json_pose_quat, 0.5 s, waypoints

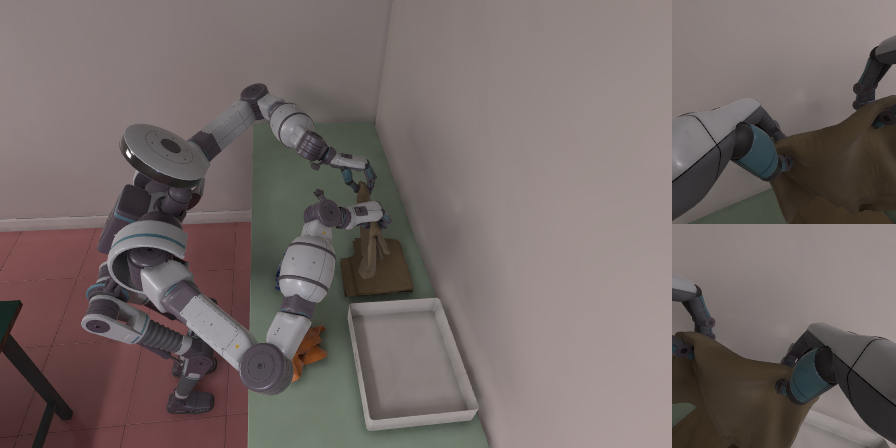R 775 -101 379, 39 33 -86, 91 0 42, 4, tips 22 47 152, 30 72 154, 6 71 153. L 774 79 377, 39 -23 -89, -92 0 -40, 3, tips 23 -47 152, 29 -71 154, 6 -70 154. Base. Camera 450 -1121 1371, 14 71 -69, 99 -13 6
{"right": {"position": [0.775, -0.101, 0.379], "rotation": [0.035, 0.655, 0.708, 0.263], "gripper": 0.004, "thumb": [0.022, 0.047, 0.152], "index": [0.030, 0.072, 0.154], "middle": [0.006, 0.071, 0.153]}, "left": {"position": [0.774, 0.079, 0.377], "rotation": [0.063, -0.669, 0.705, -0.226], "gripper": 0.003, "thumb": [0.023, -0.047, 0.152], "index": [0.029, -0.071, 0.154], "middle": [0.006, -0.070, 0.154]}, "base": [0.000, 0.000, 0.000]}

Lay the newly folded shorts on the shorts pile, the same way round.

{"right": {"position": [0.707, -0.068, 0.306], "rotation": [-0.060, 0.685, 0.704, 0.176], "gripper": 0.000, "thumb": [0.024, 0.067, 0.144], "index": [0.029, 0.059, 0.149], "middle": [0.006, 0.066, 0.151]}, "left": {"position": [0.705, 0.114, 0.305], "rotation": [-0.029, -0.692, 0.709, -0.135], "gripper": 0.000, "thumb": [0.024, -0.068, 0.144], "index": [0.029, -0.055, 0.148], "middle": [0.006, -0.064, 0.151]}}
